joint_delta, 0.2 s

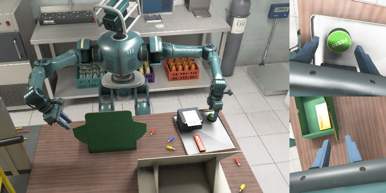R joints 106 35 -97 47 129 -94 -75, 594 -239 236, -2 52 -85, 100 2 -1, 32. L joints 86 89 -90 96 -91 86 -82, 372 525 50, -1 0 -100, 100 2 -1, 76. Torso joints 368. Base. Camera 1486 67 1132, -77 4 -64, 6 100 0

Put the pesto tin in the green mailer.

L471499483495498450497497 B500500500
